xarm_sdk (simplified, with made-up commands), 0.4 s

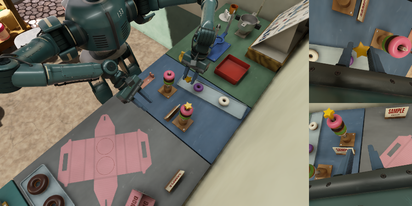R 476 -71 998, 71 31 -64, 40 -92 0, 34. L 481 170 979, 7 -26 -96, -98 -22 -1, 33. Base. Camera 778 -269 1627, -40 31 -86, 62 78 0
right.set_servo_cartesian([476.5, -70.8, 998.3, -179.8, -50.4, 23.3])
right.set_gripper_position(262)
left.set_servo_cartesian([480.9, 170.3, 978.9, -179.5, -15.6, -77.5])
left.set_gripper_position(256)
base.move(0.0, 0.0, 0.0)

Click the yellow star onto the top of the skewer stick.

right.set_servo_cartesian([476.4, -71.0, 998.4, -179.9, -50.4, 23.3])
left.set_servo_cartesian([398.4, 155.6, 1010.9, -180.1, -15.4, -80.6])
left.set_gripper_position(2)
base.move(-0.1, 0.2, 0.0)
